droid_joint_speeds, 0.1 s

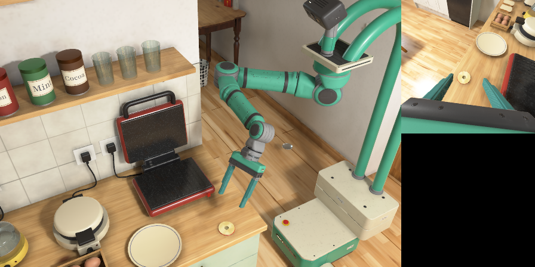R joints 42 95 -91 127 59 -73 -107, 635 177 133, 56 20 -81, 33 -94 0, 90. Camera 1160 1005 1225, -34 -70 -62, -89 46 -3

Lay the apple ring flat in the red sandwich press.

[-0.23, -0.27, -0.32, -0.28, -0.49, 0.10, 0.16, 0.30]
